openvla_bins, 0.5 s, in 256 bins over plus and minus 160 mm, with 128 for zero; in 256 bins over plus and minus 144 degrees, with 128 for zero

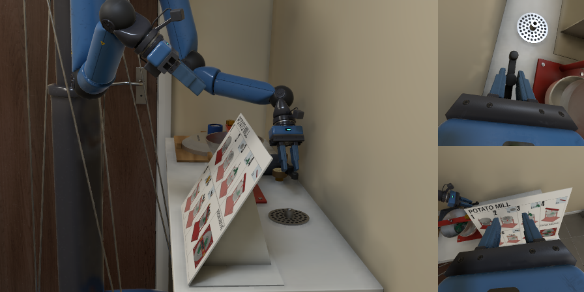R -48 -133 1172, 74 63 24, 9 26 -96, 47. L 209 61 1572, 7 94 -33, -98 1 -18, 25. Base. Camera 537, 4 -97 -26

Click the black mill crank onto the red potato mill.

128 128 128 128 128 128 127 84 33 136 128 134 130 3 128 128 128
